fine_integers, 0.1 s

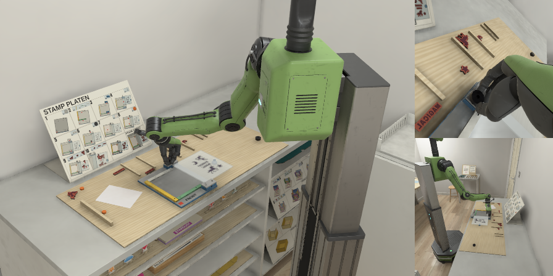R 358 -501 49, -1 3 -100, -60 -80 -2, 10, tips 14 34 123, 24 64 126, 6 53 123, -10 44 55. Base. Camera 425 1130 1067, -12 -87 -49, -99 12 2
35841,-50071,4939,-29548,9825,285,957,1435,3431,12294,2418,6448,12569,591,5328,12266,-990,4353,5538,0,0,0

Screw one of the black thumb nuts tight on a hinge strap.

36328,-50497,4925,-29550,9766,215,40,1934,4431,11994,2218,5548,12369,589,5482,12321,-988,4309,5575,-8,-1,-7
